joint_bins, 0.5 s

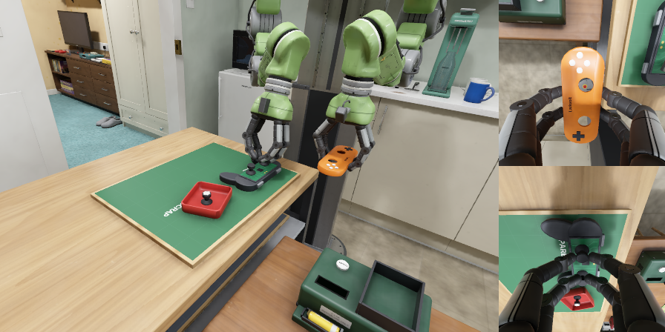R joints -32 -24 49 91 123 130 79, 425 -32 61, 27 -4 -96, 13 99 0, 16, tips 18 -15 147, 18 17 147, -18 11 145, -18 -9 145. L joints -12 -49 80 79 124 143 -142, 367 138 79, 0 0 -100, -13 -99 0, 49, tips 18 32 146, 18 -33 146, -18 -33 146, -18 33 146. Torso joints 767. Base. Camera 970 197 346, -80 -38 -47, -46 89 6

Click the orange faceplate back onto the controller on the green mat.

130 120 152 128 109 155 105 94 128 115 128 128 142 128 128 143 129 128 111 129 111 147 124 114 125 131 142 69 128 128 128 128 128 128 128 128 128 128 128 128 128 128 128 128
